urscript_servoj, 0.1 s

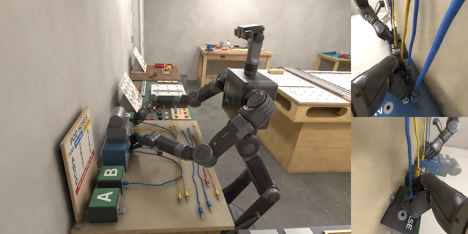R joints 34 35 -15 53 98 -60 -147, 615 -358 39, 82 7 -56, -10 100 -1, 4, tips 26 34 103, 18 61 107, 7 45 63, -10 43 56, -22 42 51. L joints 44 10 -57 65 52 -26 -81, 617 -48 35, 82 -7 -57, 10 99 2, 1, tips 18 -37 105, 18 -60 107, 6 -44 70, -10 -41 64, -21 -39 58. Torso joints 385. Base. Camera 484 1092 784, -10 -90 -43, -99 9 5
servoj([0.5996, 0.6102, -0.2587, 0.9169, 1.7096, -1.0445, -2.5613]) # right
rq_move(244) # right
set_thumb([0.026, 0.034, 0.103]) # right
set_index([0.018, 0.061, 0.107]) # right
set_middle([0.007, 0.045, 0.063]) # right
set_ring([-0.010, 0.043, 0.056]) # right
set_little([-0.022, 0.042, 0.051]) # right
servoj([0.7710, 0.1749, -0.9920, 1.1374, 0.9010, -0.4476, -1.4111]) # left
rq_move(254) # left
set_thumb([0.018, -0.037, 0.105]) # left
set_index([0.018, -0.060, 0.107]) # left
set_middle([0.006, -0.044, 0.070]) # left
set_ring([-0.010, -0.041, 0.064]) # left
set_little([-0.021, -0.039, 0.058]) # left
set_torso([0.385])
set_base([0.000, 0.000, 0.0000])

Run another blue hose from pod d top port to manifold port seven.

servoj([0.5995, 0.6100, -0.2623, 0.9154, 1.7073, -1.0465, -2.5557]) # right
rq_move(231) # right
set_thumb([0.023, 0.029, 0.105]) # right
set_index([0.017, 0.066, 0.107]) # right
set_middle([0.007, 0.044, 0.066]) # right
set_ring([-0.010, 0.041, 0.058]) # right
set_little([-0.022, 0.041, 0.053]) # right
servoj([0.7752, 0.1697, -0.9916, 1.1263, 0.9033, -0.4513, -1.4096]) # left
rq_move(208) # left
set_thumb([0.016, -0.023, 0.108]) # left
set_index([0.016, -0.070, 0.108]) # left
set_middle([0.006, -0.043, 0.073]) # left
set_ring([-0.010, -0.041, 0.067]) # left
set_little([-0.021, -0.039, 0.062]) # left
set_base([0.000, 0.000, -0.0007])
